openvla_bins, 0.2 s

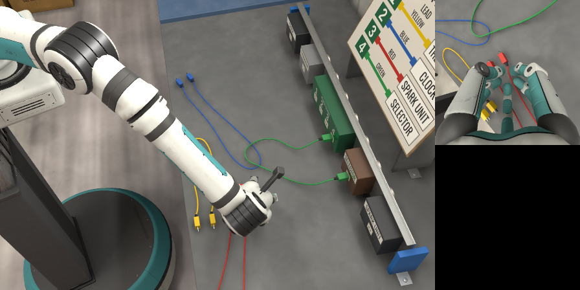R 88 137 1090, 15 3 99, -9 100 -2, 25, tips 0 -20 146, 19 -6 146, 12 16 147, -12 17 147, -19 -6 146. Base. Camera 1016, -7 -60 -80

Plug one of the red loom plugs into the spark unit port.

129 124 133 128 128 128 40 128 128 128 128 128 128 128 128 128 128 128 128 128 128 128 128 128 128
